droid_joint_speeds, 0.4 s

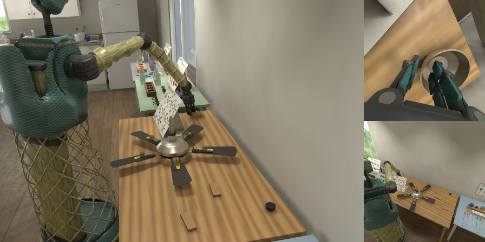R joints 102 3 -24 73 -130 26 58, 876 -469 812, 19 -6 -98, 93 -30 20, 32. Torso joints 788. Base. Camera -1208 -1509 1708, 81 44 -39, 46 -89 -4

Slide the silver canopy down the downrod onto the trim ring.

[0.00, 0.02, 0.03, 0.00, -0.07, -0.02, 0.04, 1.00, 0.000, 0.000, 0.000, 0.000]
